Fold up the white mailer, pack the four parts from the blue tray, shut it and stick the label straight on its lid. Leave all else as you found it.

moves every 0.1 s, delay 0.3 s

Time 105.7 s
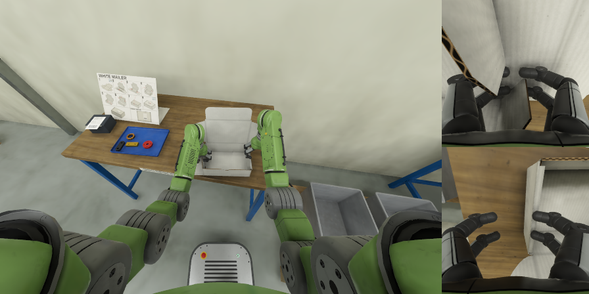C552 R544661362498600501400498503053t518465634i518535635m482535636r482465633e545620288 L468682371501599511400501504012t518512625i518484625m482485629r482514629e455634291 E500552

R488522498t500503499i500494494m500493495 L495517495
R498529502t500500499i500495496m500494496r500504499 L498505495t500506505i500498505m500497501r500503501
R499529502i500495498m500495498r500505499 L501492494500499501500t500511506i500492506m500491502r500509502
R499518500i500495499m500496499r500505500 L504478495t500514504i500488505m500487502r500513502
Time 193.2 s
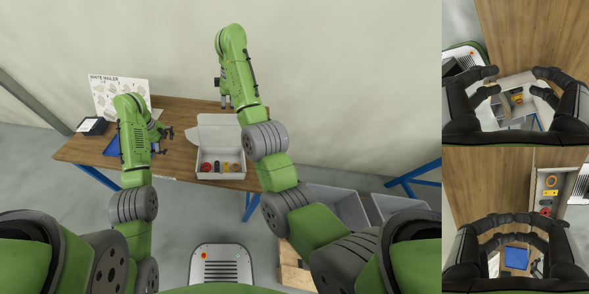C552 R505601386500599514499514401000t518491630i518505630m482506630r482493630e525573311 L432635360513598515528481594047t518532630i518468630m482469631r482532630e440603279 E500552

hold
R502499497
hold
hold
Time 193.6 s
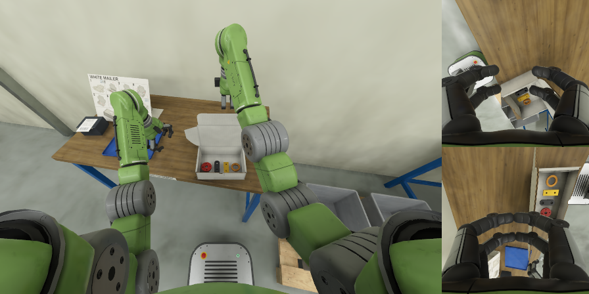C552 R505601386500599514499514401000t518491630i518504630m482506630r482493630e526574311 L430634362514598516543479588047t518532630i518468630m482469631r482532630e439601282 E500552

hold
R503500498 L502499500
R504499497 L503499499
hold
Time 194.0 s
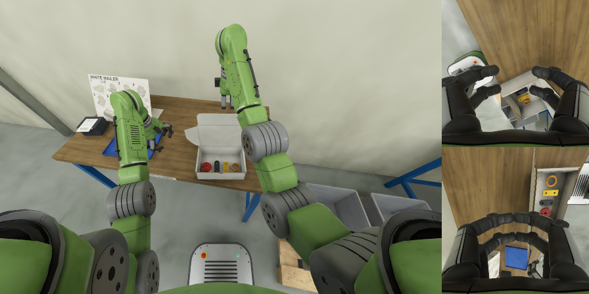C552 R505601386500599514499514401000t518491630i518504630m482506630r482493630e525574311 L430634362514598517542479588047t518532630i518468630m482469631r482532630e438601282 E500552

hold
R501499498
hold
R501504496
